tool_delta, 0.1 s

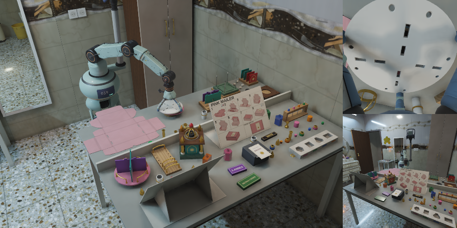R -57 1216 1892, -1 100 1, 90 0 44, 142, tips 0 -96 138, 85 49 136, -84 49 136. Base. Camera 1271, -2 56 83, 100 4 0

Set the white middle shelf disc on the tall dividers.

R502499457500500498500t500516507i478487511m522487511
